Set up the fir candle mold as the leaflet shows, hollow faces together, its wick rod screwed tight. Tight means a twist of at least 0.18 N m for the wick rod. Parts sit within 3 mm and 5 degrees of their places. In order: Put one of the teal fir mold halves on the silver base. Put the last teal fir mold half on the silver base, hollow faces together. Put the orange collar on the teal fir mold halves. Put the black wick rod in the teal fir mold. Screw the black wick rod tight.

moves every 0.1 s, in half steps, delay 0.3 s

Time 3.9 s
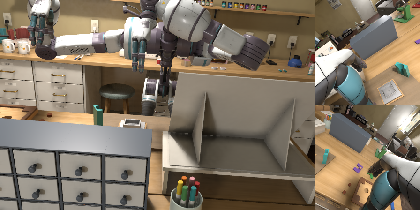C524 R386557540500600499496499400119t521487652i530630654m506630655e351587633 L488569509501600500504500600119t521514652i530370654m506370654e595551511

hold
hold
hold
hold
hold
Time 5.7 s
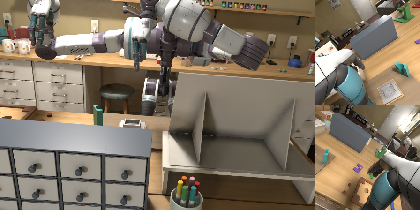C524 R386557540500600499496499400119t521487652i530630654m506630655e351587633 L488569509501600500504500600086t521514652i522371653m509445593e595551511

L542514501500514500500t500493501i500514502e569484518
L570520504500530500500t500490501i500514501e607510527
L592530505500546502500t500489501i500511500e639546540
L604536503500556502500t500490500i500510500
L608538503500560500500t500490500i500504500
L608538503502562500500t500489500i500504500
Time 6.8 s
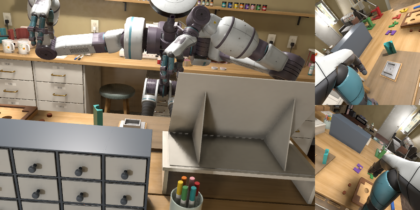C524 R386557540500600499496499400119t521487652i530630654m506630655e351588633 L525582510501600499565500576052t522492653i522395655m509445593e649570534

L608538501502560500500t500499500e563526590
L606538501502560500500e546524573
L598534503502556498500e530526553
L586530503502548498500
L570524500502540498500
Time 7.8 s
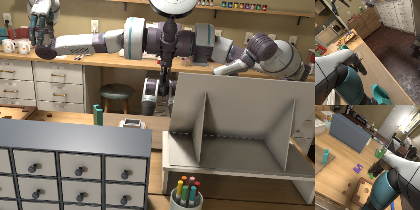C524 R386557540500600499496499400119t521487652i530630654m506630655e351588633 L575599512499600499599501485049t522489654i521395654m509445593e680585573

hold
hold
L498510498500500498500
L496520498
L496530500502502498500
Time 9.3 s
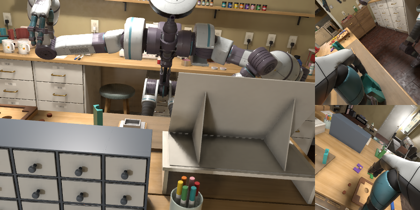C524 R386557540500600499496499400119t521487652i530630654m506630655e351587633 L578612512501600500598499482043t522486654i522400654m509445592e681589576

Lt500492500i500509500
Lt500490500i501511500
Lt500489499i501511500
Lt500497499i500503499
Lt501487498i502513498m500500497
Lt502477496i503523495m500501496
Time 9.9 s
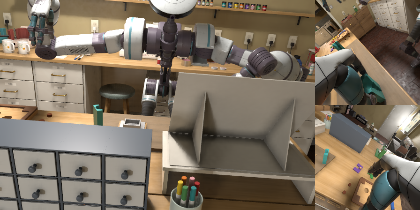C524 R386557540500600499496499400119t521487652i530630654m506630655e351587633 L578612512501600500598499482034t522480654i522406655m509445593e681589576

Lt502474495i504526494
Lt502471494i504527494m500500496
Lm500500496
Lm500500496
Li503527493m500500496
L498496500
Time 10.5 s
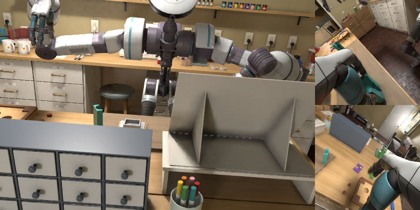C524 R386557540500600499496499400119t521487652i530630654m506630655e351587633 L578612512501600500598499482031t521478653i522408654m509446588e681589576

L490480498500498500500t503472494m500500496e496490490
L476466495
L444464490500498500500m500499497
L412472483500496500500
L393480481500494500500e441512412
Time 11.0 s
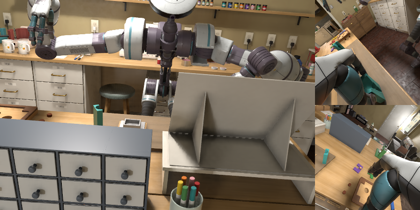C524 R386557540500600499496499400119t521487652i530630654m506630655e351587633 L577611512501600500599499483031t521478653i522409654m509446582e680588575

L385486479500494500500e437508412
L383488480500494502500
L385488481498494502500
L385488479498494502500
L383488478500494502500e416498423
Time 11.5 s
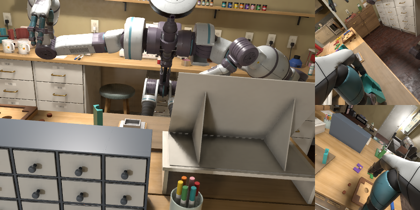C524 R386557540500600499496499400119t521487652i530630654m506630655e351587633 L554604508501600501599499487032t522478653i522409654m509445580e667590555

L383490480500494502500e414492429
L385488481498494502500e412492435
L385488479498494502500e408490439
L387490479498492502500e406490445
L395492481498494502500e413490455
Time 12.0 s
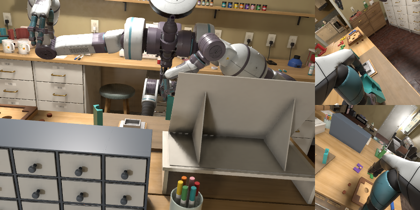C524 R386557540500600499496499400119t521487652i530630654m506630655e351587633 L522601502501600502600499492032t522478653i522409654m509445580e644590533

L406494483498496502500e423490464
L426498486498496502500
L444504490498496502500
L468508493
L486512496
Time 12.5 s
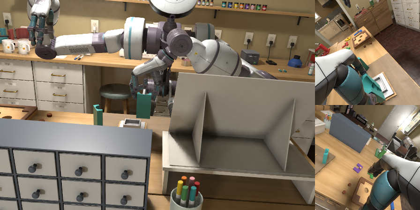C524 R385557540500600499496499400119t521487652i530630654m506630655e351587633 L493598497501600501600499498032t522478653i522409654m509445580e619587518

L496508498
hold
hold
L502508498
L502518498500502500500
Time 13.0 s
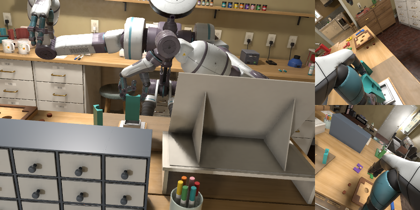C524 R386557540500600499496499400119t521487652i530630654m506630655e351587633 L484600495501600501600499499032t522478653i522409654m509445580e612587516

L502518498
L502512500500502500500
L500510500
L500510500
L500512498
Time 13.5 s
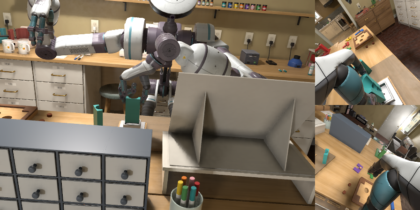C524 R386557540500600499496499400119t521487652i530630654m506630655e351587633 L484603495501600500600499498032t522478653i522409654m509445580e612589516

L500512498
L500514496
L500514496
L500512498
L500510500
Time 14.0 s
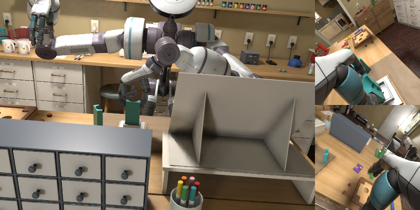C524 R386557540500600499496499400119t521487652i530630654m506630655e351587633 L484606495501600500600499498032t522478653i522409654m509445580e612591517

hold
hold
hold
Lt501479496i503521496m500500499
Lt500493499i501507499
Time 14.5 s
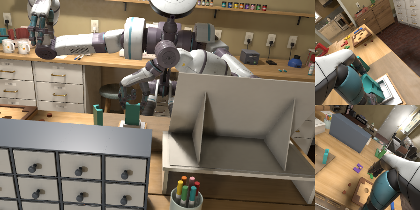C524 R386557540500600499496499400119t521487652i530630654m506630655e351587633 L484609494501600500600499498032t522478653i522409654m509445580e613593517

L500504500t500501500i500499500m500500501
Lm500500501
hold
Lt500501500i500499500
Lt500503500i500498500
L500500500t500506500i500493500m500501504
Lt500509500i500490500m500500507
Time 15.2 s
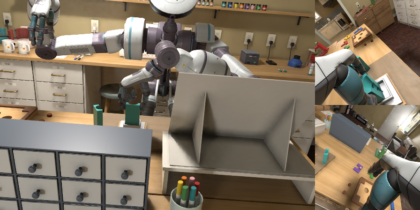C524 R386557540500600499496499400119t521487652i530630654m506630655e351587633 L484609494501600500600499498035t522481653i522406655m509445580e613593517

Lt500506500m500501509
Lt500503500m500500507
Lm500500506
L500496500
L500484500500494500500
L500470500500484500500e504474496
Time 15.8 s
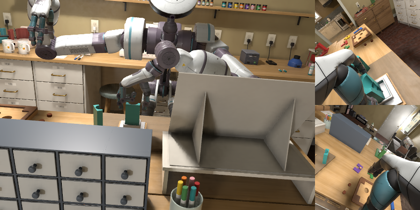C524 R386557540500600499496499400119t521487652i530630654m506630655e351587633 L484609494501600500600499498048t522489653i522396655m509446589e613593517

L500462500500468500500e514468498
L496462500500450500500e514466498
L488462500500440500500e502462494
L480464497500438500500e488460490
L470472495500436500500e470462485
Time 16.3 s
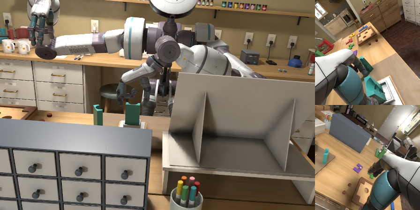C524 R386557540500600499496499400119t521487652i530630654m506630655e351587633 L484604494501600501599499511048t522489653i522396655m509445592e614589517

L464482493498436500500e451464481
L458492493498436500500e439468480
L456498491498436500500e429472480
L456504491498436500500e421474482
L456508493500436498500e414472483
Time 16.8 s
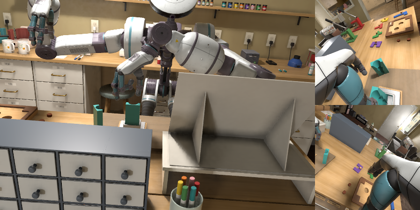C524 R386557540500600499496499400119t521487652i530630654m506630655e351587633 L480596493500600502580499560048t522489653i522396655m509445592e608578514

L456510493500436498500e414436487
L456512493498434498500e420402492
L458510493498434498500e416388499
L458510493500436498500e408390509
L462508493500442498500e410404515
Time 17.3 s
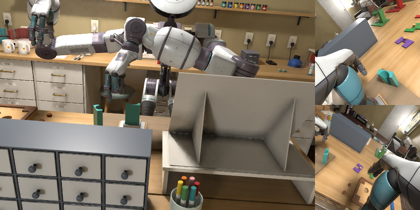C524 R386557540500600499496499400119t521487652i530630654m506630655e351587633 L468596491499600502532498595048t522489653i522396655m509445592e587569509

L466508493498450498500e417422520
L474508495498460498500e431444518
L478504495500468500500e448466514
L482506495500482500500e462494507
L484506496e474504503
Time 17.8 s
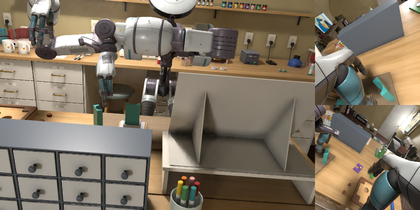C524 R386557540500600499496499400119t521487652i530630654m506630655e351587633 L457600488500600501470499595048t522489653i522396655m509445592e564543512

L490500496500500500500
hold
hold
L500500502
L498502502
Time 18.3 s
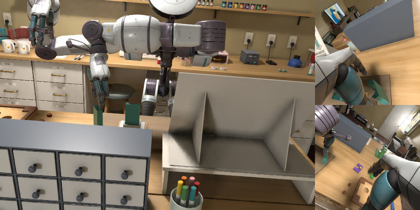C524 R386557540500600499496499400119t521487652i530630654m506630655e351588633 L452601487500600501455499589048t522489653i522396655m509445592e555539514

L498510502498500500500
L498518502498500498500
L498528500
L498534500
L500534500
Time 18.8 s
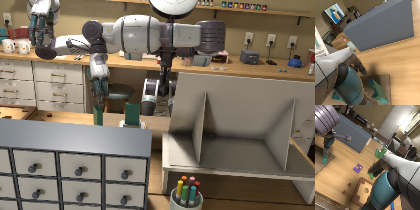C524 R386557540500600499496499400119t521487652i530630654m506630655e351588633 L452602487500600500455500590048t522489653i522396655m509445592e555539514

L500530500t500498500i500502500
L500524500t500496500i500504500
L500518500t500498500i500501500
hold
Li500499500
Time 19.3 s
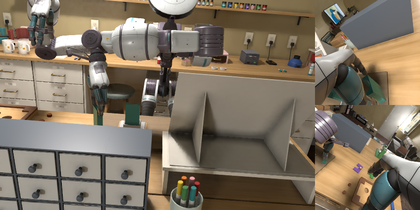C524 R386557540500600499496499400119t521487652i530630654m506630655e351588633 L452610487501600500456500590048t522489653i522396655m509445592e554544513

Lt500499500i500502500
Lt500495500i500506500
Lt500492500i500509500
Lt500489500i501510500
Lt500489500i501511500
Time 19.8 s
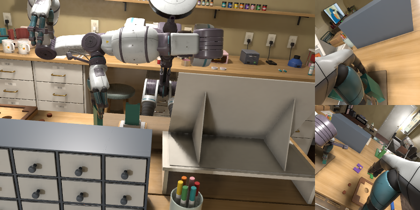C524 R386557540500600499496499400119t521487652i530630654m506630655e351588633 L452612488501600500456500590044t522486653i522398655m509445592e554546512

Lt500501500i500501500
Lt501493499i501509499m500500499
L500502500t501482496i502519496m500501496
Lt502473494i504526494
Lm500500496
Lt502472494i504527493m500500496
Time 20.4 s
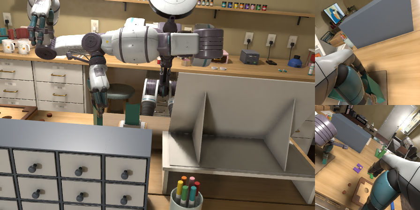C524 R386557540500600499496499400119t521487652i530630654m506630655e351588633 L452612487501600500456500590034t522480654i522407655m509445592e554546512

Lm500500496
Lm500500496
L500498500
L500482500500506500500i504527494m500500496e508482502
L502466500500516500500e516474502
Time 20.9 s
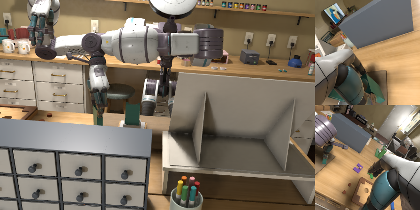C524 R386557540500600499496499400119t521487652i530630654m506630655e351588633 L452612488501600500456500590031t522478653i522408654m509446585e554546512

L504456504500534500500e538468501
L508458510500550500500m500499498e562474498
L516458516500558502500e578480496
L523464527500562502500e592488497
L529474535500564502500e596494499
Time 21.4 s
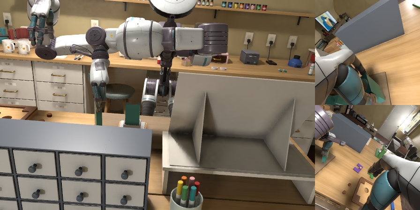C524 R385557540500600499496499400119t521487652i530630654m506630655e351588633 L452605488501600500473501596031t522478653i522408654m509446581e558541513

L533484539500566502500e598504501
L533490539500566500500e600516501
L535496537502564500500e594526503
L537496535502564502500e592530507
L541498533502564502500e592530511
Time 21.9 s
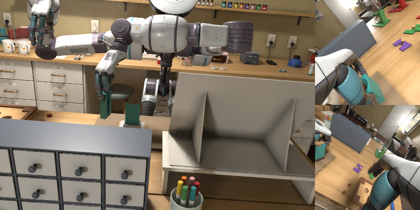C524 R386557540500600499496499400119t521487652i530630654m506630655e351588633 L459598496501600498531501595031t522478653i522408654m509445579e581538512

L545498527502564500500e590532513
L547496519502564500500e586538515
L550498507504564500500e580538516
L550496498504564500500
L546498491502558502500
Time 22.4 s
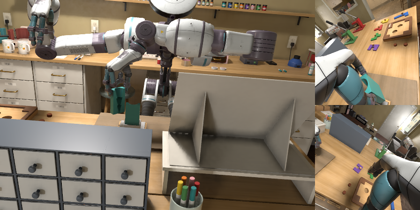C524 R386557540500600499496499400119t521487652i530630654m506630655e351588633 L470598505501600498580501560031t522478653i522408655m509445579e604544515

L538502489502552502500
L530504489502542500500
L524506491502532498500
L516510496502518498500
L508512498e502508500
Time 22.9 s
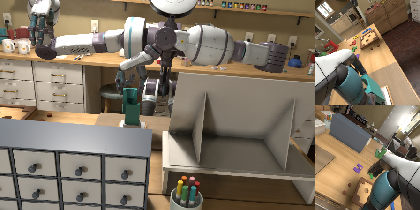C524 R386557540500600499496499400119t521487652i530630654m506630655e351588633 L482597504499600498599501511031t522478653i522408655m509445579e620555518

L504510500502502500500e500502500
hold
hold
L500500500
hold
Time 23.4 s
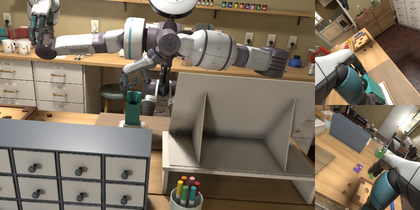C524 R386557540500600499496499400119t521487652i530630654m506630655e351588633 L485600503499600499600501499031t522478653i522408655m509445579e622560518

L500508494502500498500
L500514488502502498500
L500516488
L500510490
L500508494
L500506498
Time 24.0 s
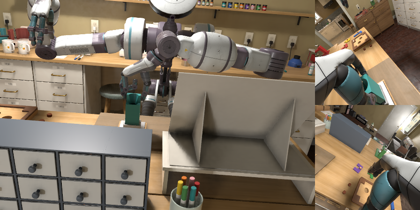C524 R386557540500600499496499400119t521487652i530630654m506630655e351587633 L485602501500600501600500498031t522478653i522408655m509445579e621561518

L500508500
L500510500
L500514500
L500514500
L500514500
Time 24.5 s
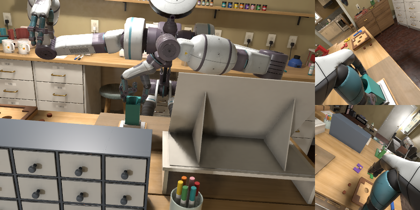C524 R386557540500600499496499400119t521487652i530630654m506630655e351587633 L485604500500600501600500498031t522478653i522408655m509445579e621563518

L500512500
L500512500e504498502
L500510500e504496502
Le500502500
hold
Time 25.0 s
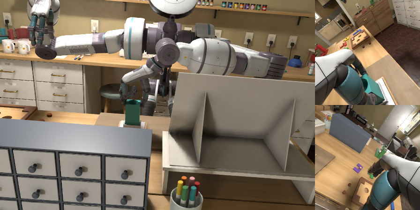C524 R386557540500600499496499400119t521487652i530630654m506630655e351587633 L485608500500600500600500498031t522478653i522408655m509445579e621565518

L500502500
hold
Lt502479496i503521496m500499499
Lt501493499i501507499m500499500
Lt500501500i500499500m500501500
Lm500501501
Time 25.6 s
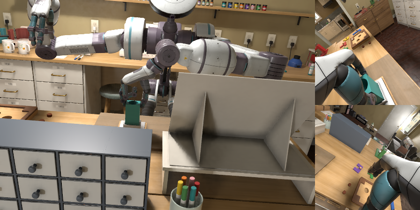C524 R386557540500600499496499400119t521487652i530630654m506630655e351587633 L485609500500600500600500498032t522478653i522408654m509445579e621565518

Lt500501500
L500502500i500499500
Lt500503500i500498500
Lt500506500i500493500m500500504
Lt500509500i500490500m500500507
Lt500506500m500501509
Li500496500m500500507
Lm500500506
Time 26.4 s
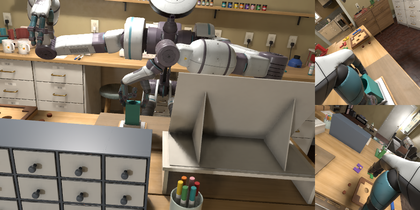C524 R386557540500600499496499400119t521487652i530630654m506630655e351587633 L485609500500600500600500498041t522484653i522401655m509445582e621565518

L500496500
L500476500
L506454502t500501500i500499500m500500501
L528436509500498500500t500505500i500495500e526464513
L558436516e551466526
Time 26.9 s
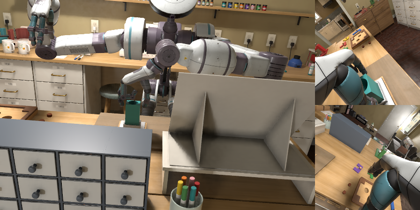C524 R386557540500600499496499400119t521487652i530630654m506630655e351587633 L485608500500600501600500498048t522489653i522395655m509446592e621565518

L589464523500498500500e579490540
L611502527502498500500t500501500e598510555
L621524528502496500500e608524567
L621530530e606526575
L619534532502498498500e600524581
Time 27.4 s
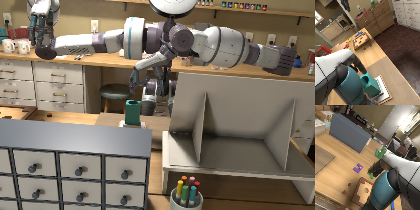C524 R385557540500600499496499400119t521487652i530630654m506630655e351588633 L499596504500600500600500500055t522493653i522391655m509446593e632559523

L617534530502498498500e597520589
L619534522502498498500e589520593
L622534516502498498500e581520596
L622534506502498498500e573518598
L622534496502496498500e565514598
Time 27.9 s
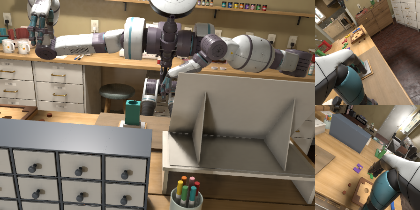C524 R386557540500600499496499400119t521487652i530630654m506630655e351588633 L532604512499600500600501502055t521493653i522391655m509446593e661565545

L622534488e553512592
L621534482500498498500e547510587
L621532480500498498500e538504579
L619532480e530504571
L609528481500496498500e524500565
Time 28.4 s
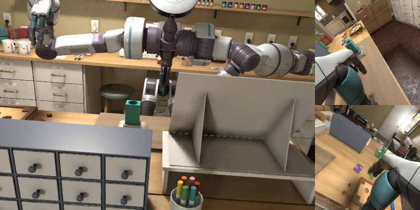C524 R386557540500600499496499400119t521487652i530630654m506630655e351588633 L561611512499600500600501505055t521493653i522391655m509446593e680570572

L597528483
L576522486
L558516488
L540510491
L524506495
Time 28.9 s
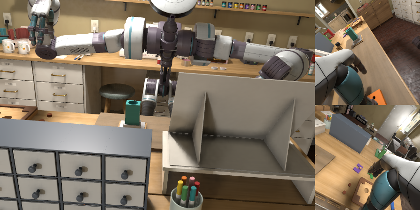C524 R386557540500600499496499400119t521487652i530630654m506630655e351588633 L591619507499600500600501507055t521493653i522391655m509446593e689571591

L512502498500498498500
hold
L500500500
hold
L498502500
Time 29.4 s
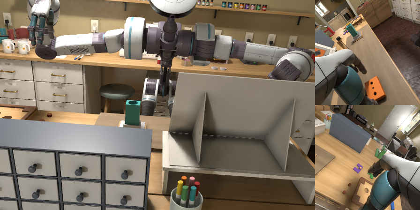C524 R386557540500600499496499400119t521487652i530630654m506630655e351587633 L602622505500600500600500508055t521493653i522391655m509446593e690571596

L496508500500502500500
L496514500
L496522500
L498528500
L500528500
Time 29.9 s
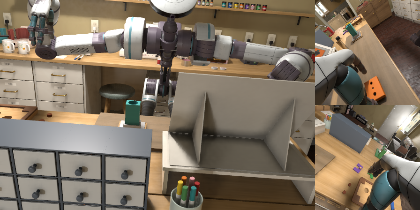C524 R386557540500600499496499400119t521487652i530630654m506630655e351587633 L601623505500600500600500507055t521493653i522391655m509446593e690571595

L500524500t500498500i500502500
L500520500t500496500i500503500
L500514500t500492500i500507500m500500497
Lt500499500i500501500m500500501
Lt500502500m500500501
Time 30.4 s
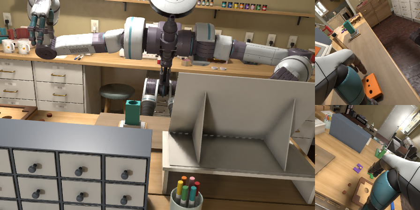C524 R386557540500600499496499400119t521487652i530630654m506630655e351587633 L601630505500600500600500507054t521493653i522391655m509446593e690572595

Lt500499500i500502500
Lt500494500i500507500
Lt500490500i500510500
Lt500489500i500511500
Lt500495500i500505500
Lt500492499i501509499m500500498
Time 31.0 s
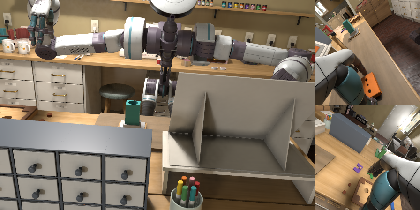C524 R386557540500600499496499400119t521487652i530630654m506630655e351587633 L601631505500600500600500507046t522488653i522397655m509446593e690573595

Lt501482497i502519497m500501496
Lt502473495i504527495
Lm500500496
Lt502472495i504528494m500500496
Lm500500496
Lm500500496
